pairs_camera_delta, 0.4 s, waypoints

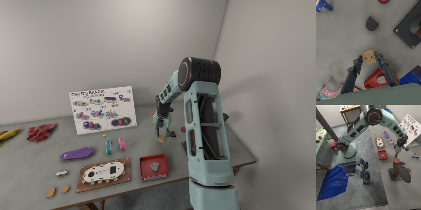R 27 197 891, 0 79 62, 91 25 -32, 45. Base. Camera 782, 0 -79 -61

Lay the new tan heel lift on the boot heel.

position x=+26 y=-112 z=-96 rotation rx=-0.4 ry=-12.4 rz=-9.7 grip=-9 | base forward=+0 left=+0 turn_left=+0.0
